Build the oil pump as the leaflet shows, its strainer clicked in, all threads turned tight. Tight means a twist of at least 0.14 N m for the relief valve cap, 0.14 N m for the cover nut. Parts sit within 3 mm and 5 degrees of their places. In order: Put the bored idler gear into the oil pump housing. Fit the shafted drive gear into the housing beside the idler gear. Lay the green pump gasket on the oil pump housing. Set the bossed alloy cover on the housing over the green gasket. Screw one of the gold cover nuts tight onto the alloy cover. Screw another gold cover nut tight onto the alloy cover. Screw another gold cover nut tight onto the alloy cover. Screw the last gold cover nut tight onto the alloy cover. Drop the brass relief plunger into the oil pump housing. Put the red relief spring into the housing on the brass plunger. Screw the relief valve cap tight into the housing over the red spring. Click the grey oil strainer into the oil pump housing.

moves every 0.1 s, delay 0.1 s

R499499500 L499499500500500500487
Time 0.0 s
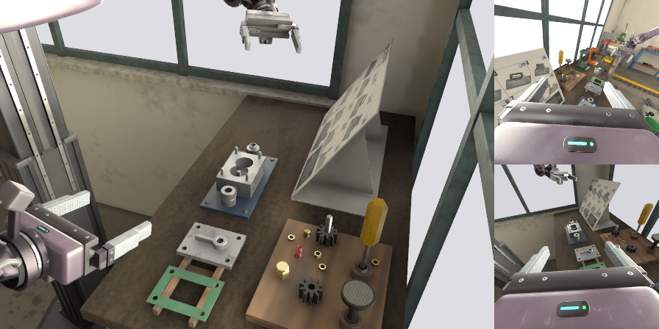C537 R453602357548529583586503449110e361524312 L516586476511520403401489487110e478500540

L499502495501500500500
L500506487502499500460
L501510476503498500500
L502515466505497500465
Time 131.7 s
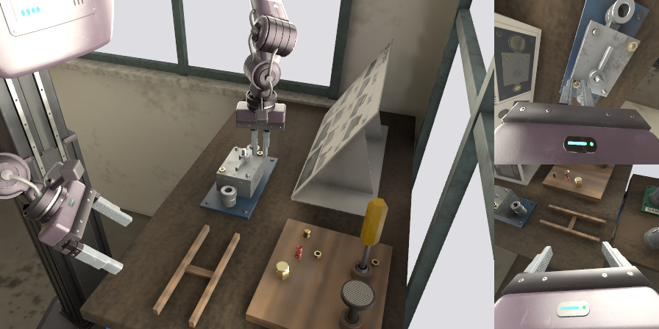C537 R447634370568573506509500400098e351548316 L508645455500600500401500514013e501539519

hold
hold
L499499500500500500500
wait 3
L499499500500500500512
hold
hold
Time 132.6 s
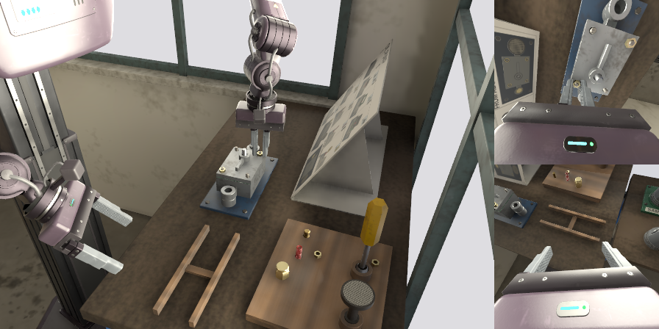C537 R447634370568573506509500400098e351548316 L508645455500600500401500516013e501539519

hold
hold
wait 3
L499492500500501500500
L498483500
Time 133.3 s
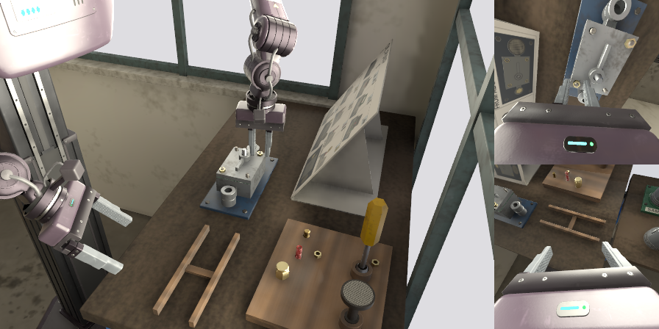C537 R447634370568573506509500400098e351548316 L508645454500600500401500516025e501539519

L498477497500496500500
L499476492500490500500
L499486484500481500500
L499498477501474500500
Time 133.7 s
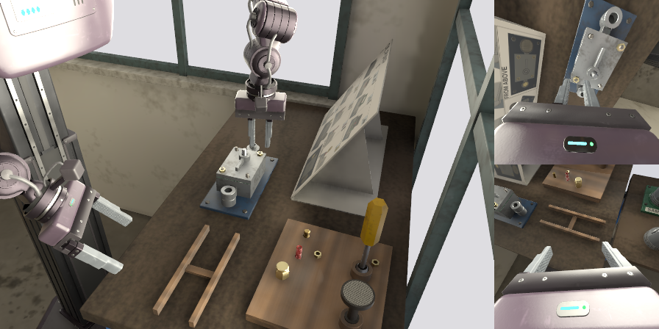C537 R447634370568573506509500400098e351548316 L508636453500600499400500510025e501536520

L501504473501471500500
L502505472500469500500
L504504471500469500500
L506504469500470499500
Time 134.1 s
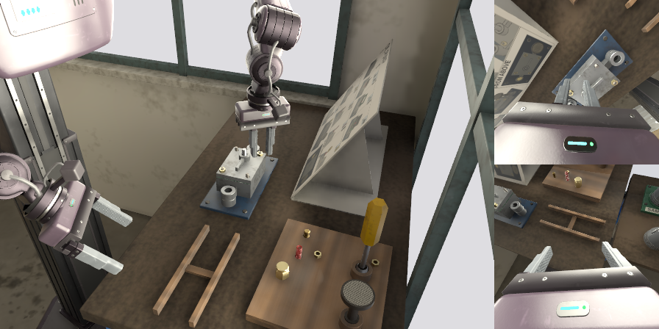C537 R447634370568573506509500400098e351548316 L509637441500600500406500467025e506541509

L508504467500470499500e511509466
L510504466500470500500
L512503465500470500500
L513504464500469500500
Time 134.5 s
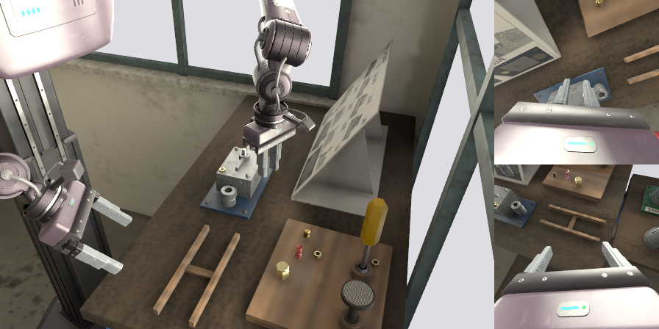C537 R447634370568573506509500400098e351548316 L513639424500600500435500424025e511546491

L514504463500469500500e505502460
L516504463500470499500e503500458
L520503461500470499500e499504457
L520504460499470499500e496506455
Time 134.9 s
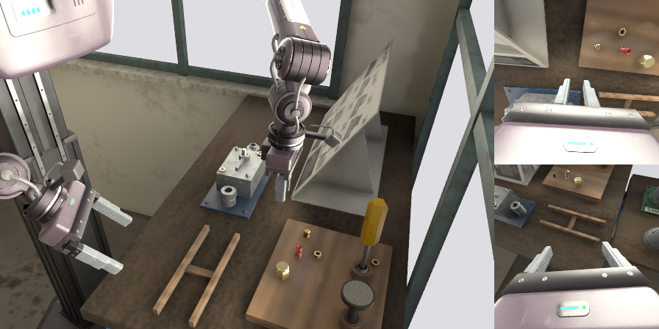C537 R447634370568573506509500400098e351548316 L520641409500600501472501404025e512547478

L522504459500471499500e492505451
L523504460500473500500
L521506465500476499500
L517509473500481499500
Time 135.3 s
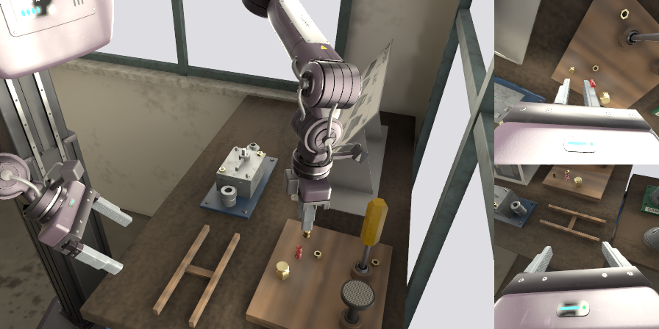C537 R447634370568573506509500400098e351548316 L530643391499600501516501401025e509550457

L509511486499490499500
L503511498499497499500
L501507503
hold
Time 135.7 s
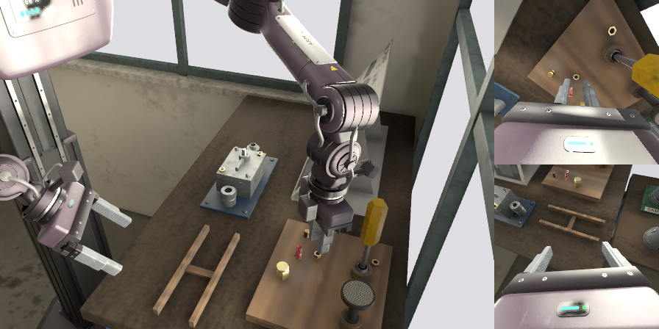C537 R447634370568573506509500400098e351548316 L534648383500600500534501406025e504552444

hold
hold
hold
hold
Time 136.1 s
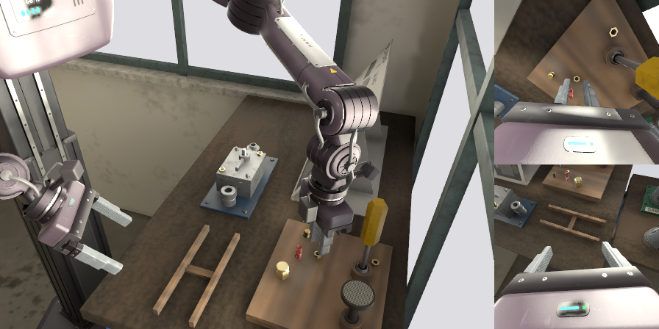C537 R447634370568573506509500400098e351548316 L535649383500600500533500406025e503552444

L499499503
hold
L499499503
hold
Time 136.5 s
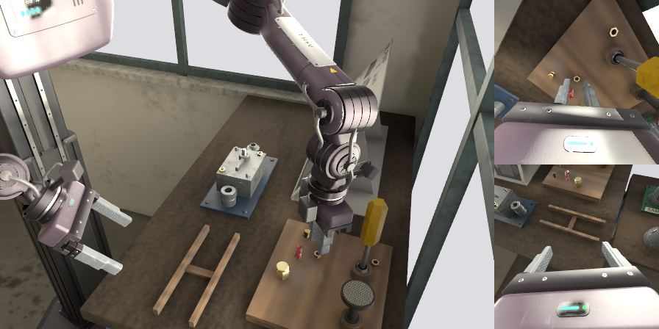C537 R447634370568573506509500400098e351548316 L535649383500600500533500406025e504552444

hold
hold
L499504501500498500500
L499509501
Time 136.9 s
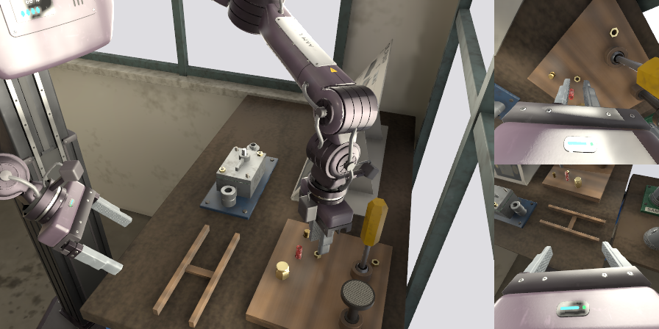C537 R447634370568573506509500400098e351548316 L535649383500600500534500406025e504552445

L499511501500499500500
L499510501500499500500
L499509502
L499507502
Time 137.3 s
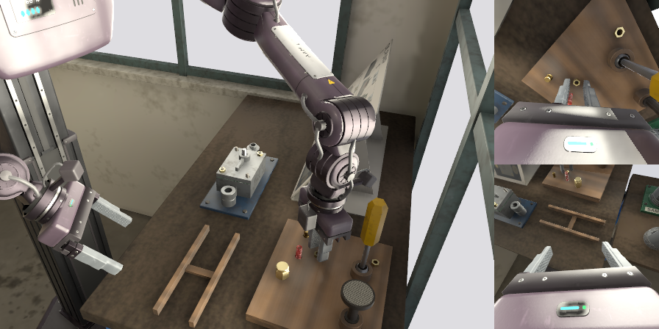C537 R447634370568573506509500400098e351548316 L535655383500600500536500407025e501555441

L499503502
hold
hold
L499499502500500500494
hold
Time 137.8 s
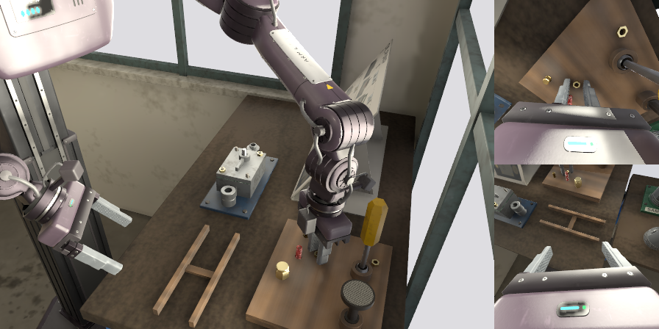C537 R447634370568573506509500400098e351548316 L535656383500600500536500407025e500555441

L499499502
hold
hold
L499499502499500500494
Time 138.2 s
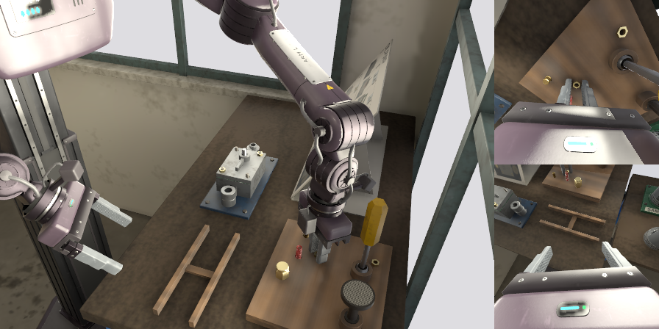C537 R447634370568573506509500400098e351548316 L535656383500600501536501407019e500555440

hold
L499499502500500500496
hold
L499499502500500500496
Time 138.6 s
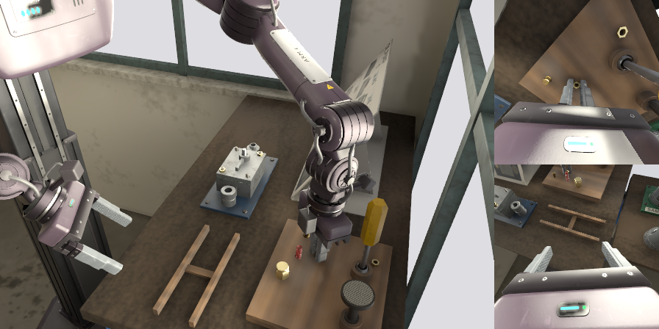C537 R447634370568573506509500400098e351548316 L535656383500600500536500407012e500555441

hold
hold
L499491502
L498482503500499500500
L494474508500496500500
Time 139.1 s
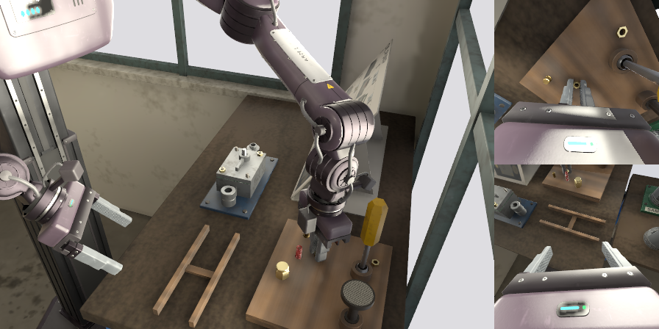C537 R447634370568573506509500400098e351548316 L535655383500600500536500407012e501555441

L488471515500493500500
L479474527500487500500
L471479536500481500500e516494548
L468483541500478501500e514486546
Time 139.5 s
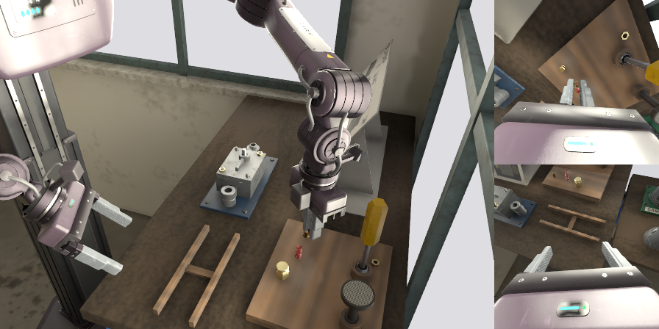C537 R447634370568573506509500400098e351548316 L530643389501600500547500412012e508552456

L467485541500477501500e511480541
L467486541500476501500e508478537
L468488542500475501500e505477535
L469490543500472501500e502478534
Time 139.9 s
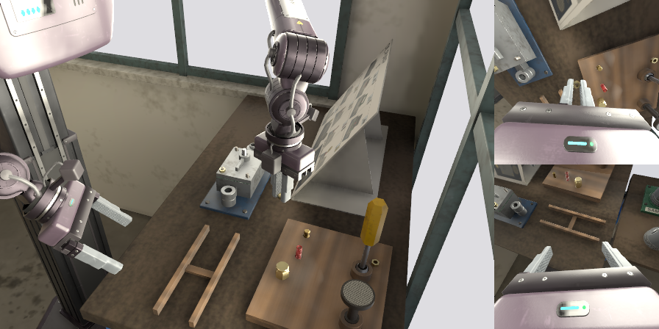C537 R447634370568573506509500400098e351548316 L516636407501600500575499433012e513544477

L470492544501470501500e498487535
L472495543501468501500e494497537
L475497541500468501500e491499536
L478499539500468501500
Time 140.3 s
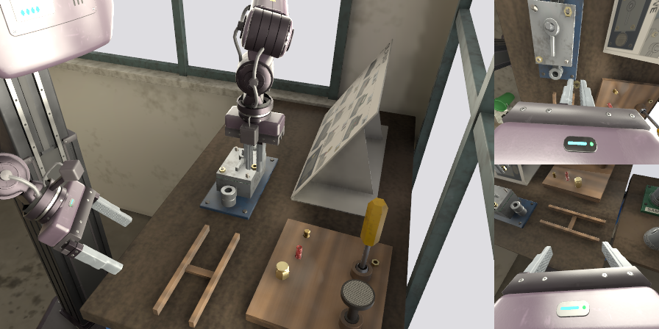C537 R447634370568573506509500400098e351548316 L503632426500600500596500473012e512538494

L480500537500468500500
L483501535500468500500
L486502533500468500500
L490503530500468500500
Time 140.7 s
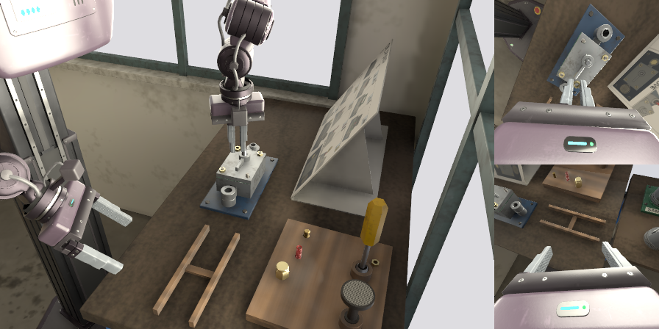C537 R447634370568573506509500400098e351548316 L494632442500600500597500522012e506537510

L495504526500468501500
L500506522500468501500
L503507520500469500500
L504509517500472500500
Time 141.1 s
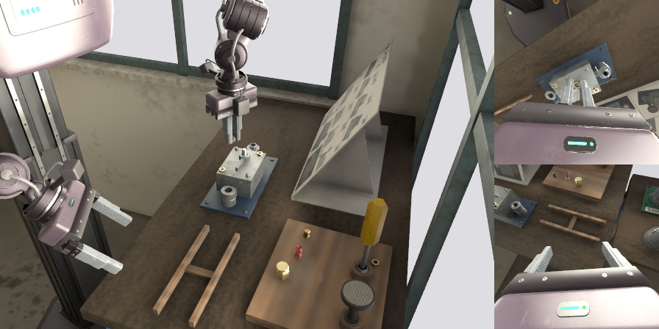C537 R447634370568573506509500400098e351548316 L492634454499600500575501566012e499536522

L504511513500477500500
L502513508500486500500
L500513503
L499508500
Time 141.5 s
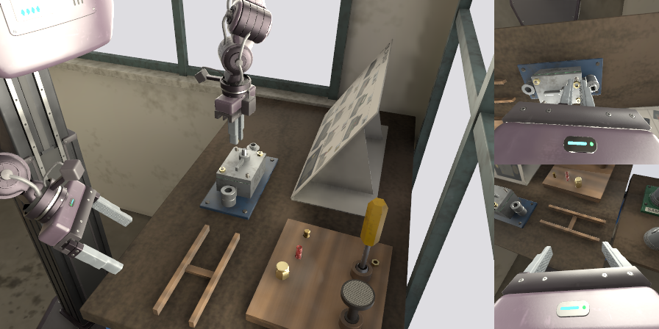C537 R447634370568573506509500400098e351548316 L494640460499600500547501588012e496536525

hold
hold
hold
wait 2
L499500499
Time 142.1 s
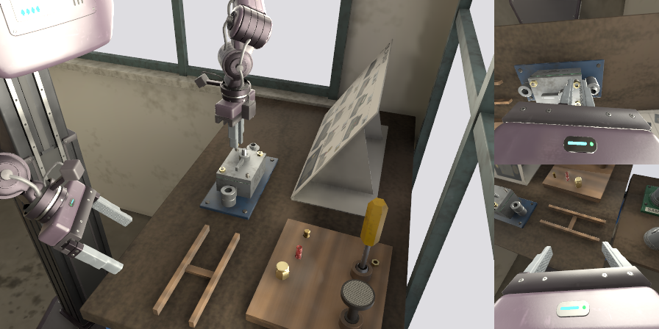C537 R447634370568573506509500400098e351548316 L493642460500600500548501588012e496536525

hold
hold
hold
L499501500
L499503500
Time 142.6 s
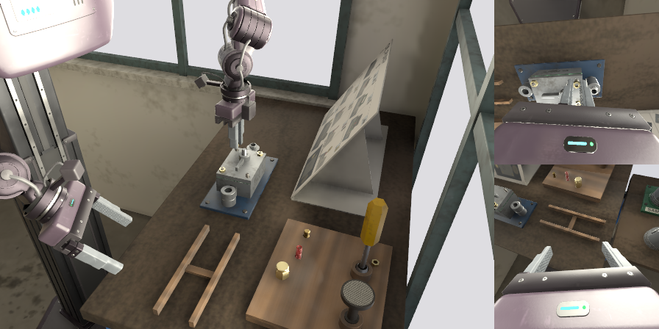C537 R447634370568573506509500400098e351548316 L493642459500600500548501588012e496536525

L499505501
L499505501
L499503500
hold
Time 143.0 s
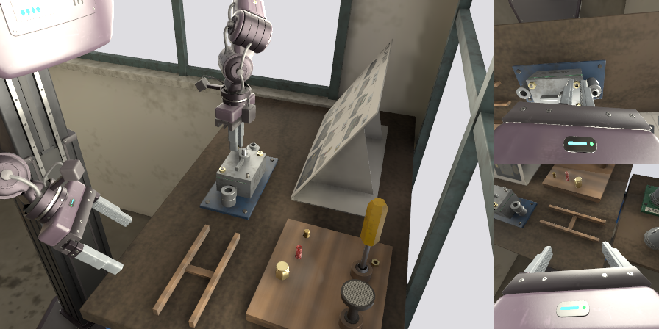C537 R447634370568573506509500400098e351548316 L493644460500600500548501588012e497537524

hold
L499500500500524500490
L499500500500548500500
L499500500500555500500
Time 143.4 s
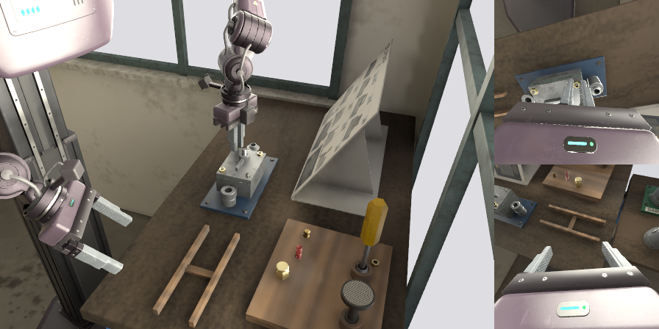C537 R447634370568573506509500400098e351548316 L493644459499600500576501565012e497537524

L499500500500556500500
L499500500500556500500e503499496
L499500500500556500500
L499500500500556500500
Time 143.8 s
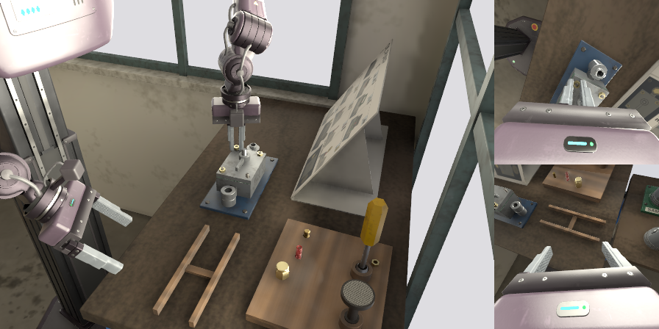C537 R447634370568573506509500400098e352548316 L493644460499600500600501496012e497537524

L498500500500557500500
L498500500500557500500e503498497
L498500500500556500500
L498500500500556500500
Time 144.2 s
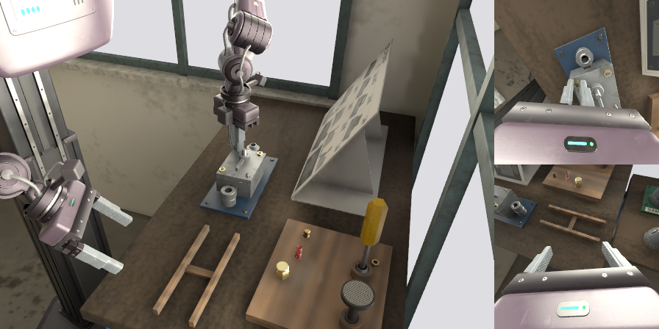C537 R447634370568573506509500400098e352548316 L493644459500600501561501421012e498536523

L498500500500557500500
L498500500500557500500
L498500500500556501500
L498500500500556501500e503498496
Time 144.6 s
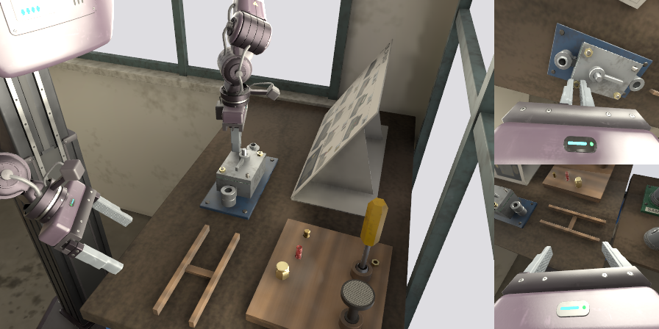C537 R447634370568573506509500400098e352548316 L494644459500600501479501402012e498536523

L498500500500557500500
L498500500500557500500
L498500500500556501500
L498500500500556501500
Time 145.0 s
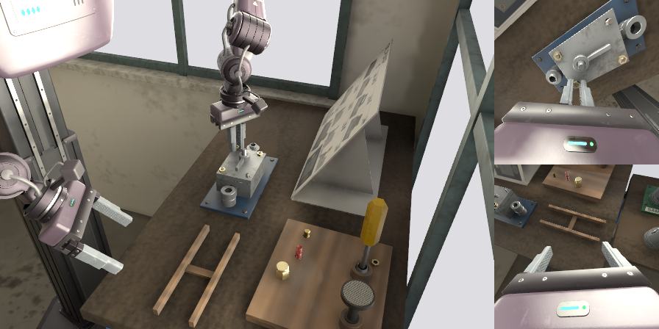C537 R447634370568573506509500400098e351548316 L493644459501600501412501453012e499536522

L498500500500557500500e502498497
L498500500500557500500
L498500500500556501500
L499500500500556501500
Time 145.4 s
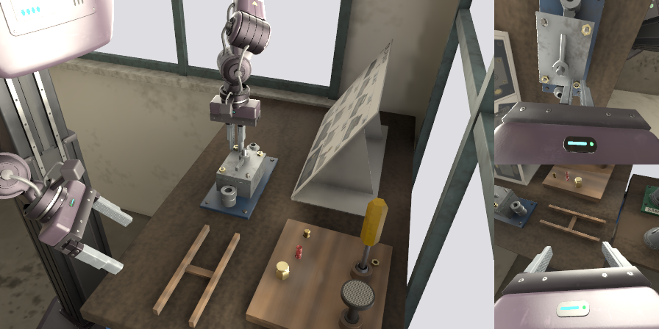C537 R447634370568573506509500400098e351548316 L493644459501600500412501547012e499535522

L499500500500553500500e502498498
L499500500500532500500
L499500500500511500500
hold
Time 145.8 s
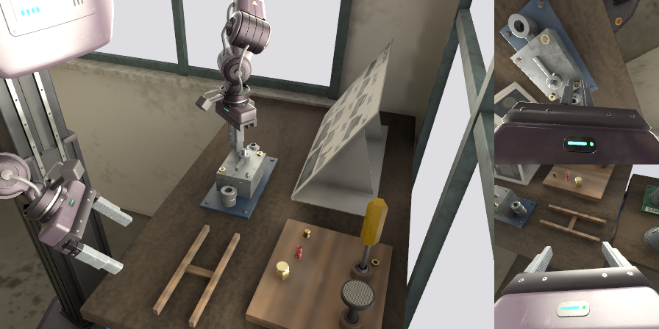C537 R447634370568573506509500400098e351548316 L493645459501600500446501584012e499534522

hold
L499500500500500500510
L499500500500500500508
hold
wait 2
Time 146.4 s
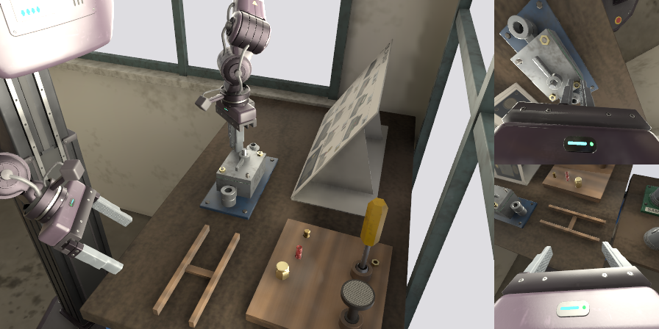C537 R447634370568573506509500400098e351548316 L493645459501600500446501584019e499534522

hold
L499499501500496500500
L499499501500475500500
L499499500500454500500
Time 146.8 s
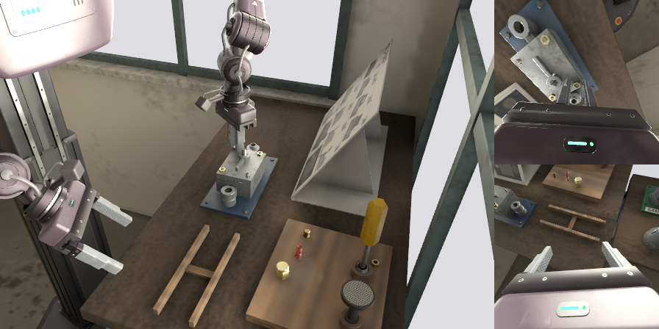C537 R447634370568573506509500400098e351548316 L493645459501600500444500583020e499534522

L499500500500446500500
L500500500500444500500e501501499
L499499501500443500500
L499499500500443500500
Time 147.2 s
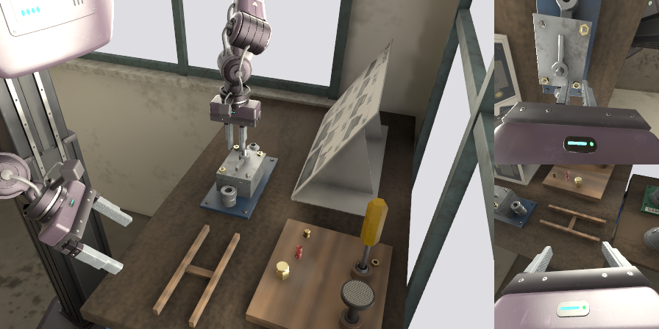C537 R447634370568573506509500400098e351548316 L494645459500600500400500509020e499535522

L499500501500443500500
L499500501500443499500e501500498
L499499501500443499500
L499499500500444500500
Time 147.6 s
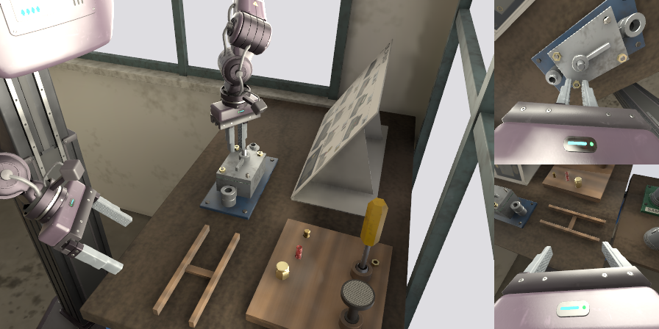C537 R447634370568573506509500400098e352548316 L493645460500600501422500437020e499535522

L499499500500444500500
L499499500500443500500
L499500501500443500500
L499500501500444500500
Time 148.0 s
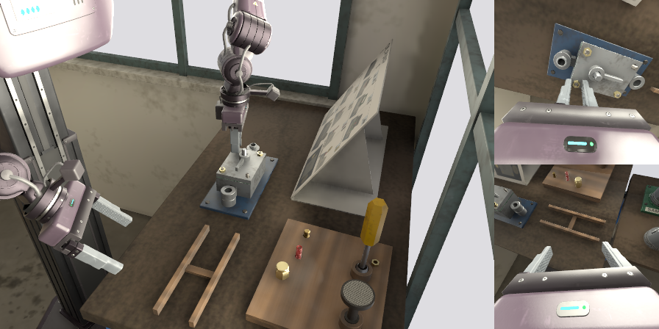C537 R447634370568573506509500400098e352548316 L493644459500600500498500400020e498536523

L499499500500444500500e502498499
L499499500500443500500
L500499500500443500500
L499500501500443500500
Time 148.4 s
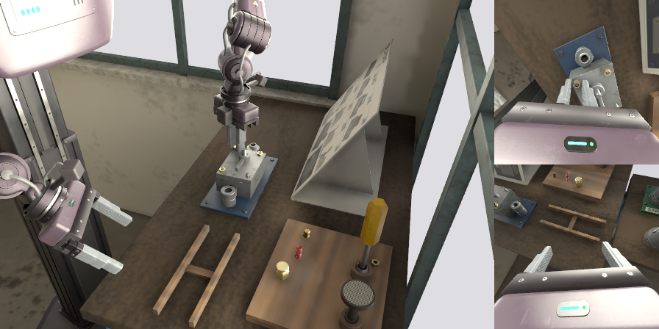C537 R447634370568573506509500400098e351548316 L493644459500600500575500434020e498536523

L499499501500444500500
L499499500500444500500
L499500500500443500500
L499500500500443500500
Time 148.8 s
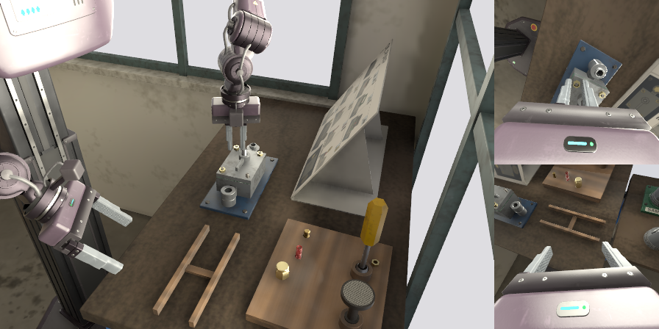C537 R447634370568573506509500400098e351548316 L493644459500600500597500526020e497537524

L499499500500444500500
L499499500500448500480e502499498
L499499500500468500500
L500499500500489500500
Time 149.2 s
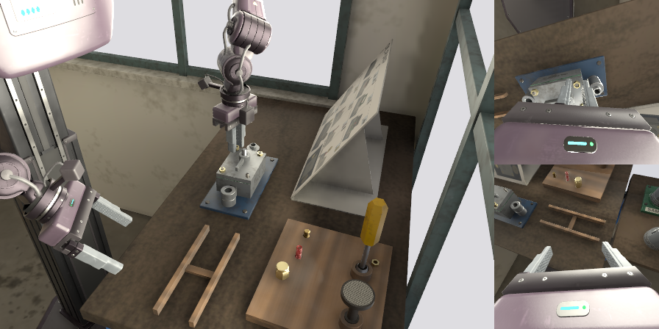C537 R447634370568573506509500400098e351548316 L493644459500600500549500587020e497537524

hold
hold
hold
L499500500500504500500
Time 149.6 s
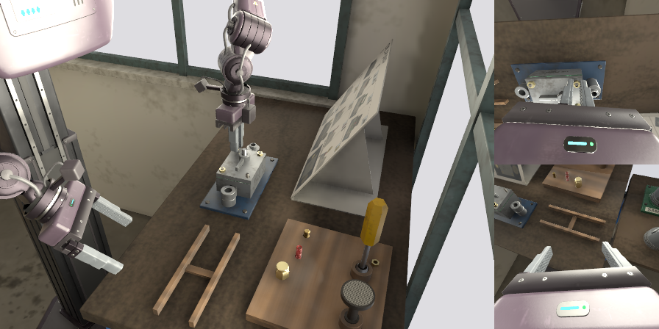C537 R447634370568573506509500400098e351548316 L494644459500600500545500589012e497537524

L499500500500522500500
L499500500500542500500
L499500500500551500500
L499500500500553500500
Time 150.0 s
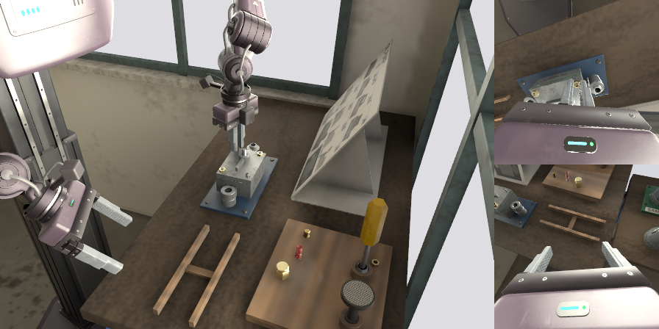C537 R447634370568573506509500400098e351548316 L494644459500600500573500569012e497537524

L499500500500553500500
L499500500500552500500
L499500500500552500500e503498497
L499500500500552500500
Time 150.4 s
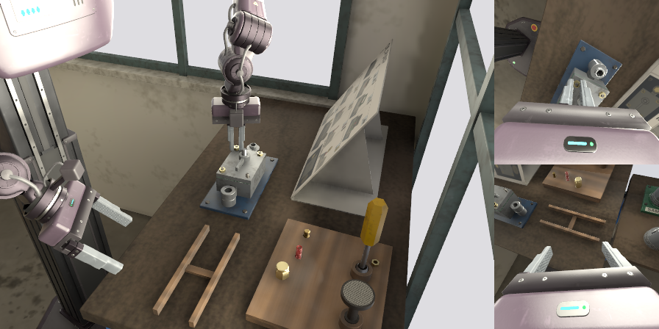C537 R447634370568573506509500400098e351548316 L493644459500600500600500495012e497537524

L499500500500553500500
L499500500500553500500
L499500500500552500500
L499500500500552500500e503497499
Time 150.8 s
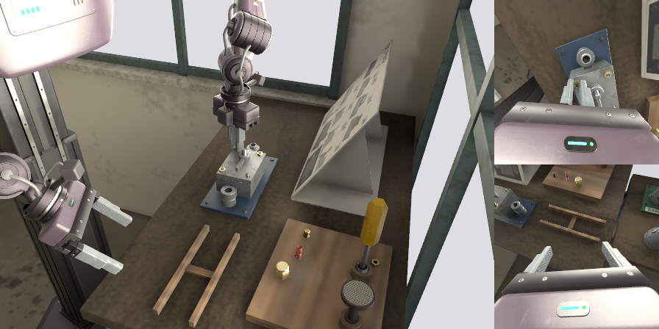C537 R447634370568573506509500400098e352548316 L493644459500600501557501418012e498537523

L499500500500553500500
L499500500500553500500
L499500500500553500500
L499500500500553501500
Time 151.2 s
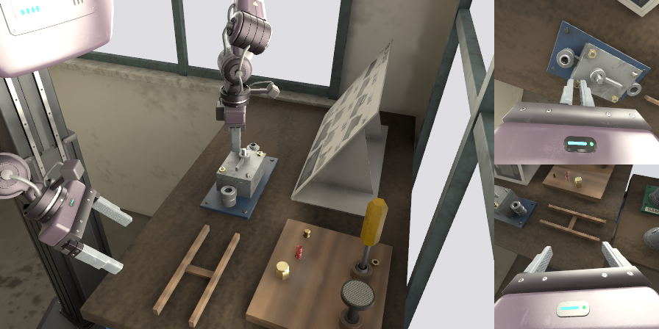C537 R447634370568573506509500400098e352548316 L493644459500600501490501401012e498536522

L499500500500552501500
L499500500500552500500e503497497
L499500500500553500500
L499500500500553500500
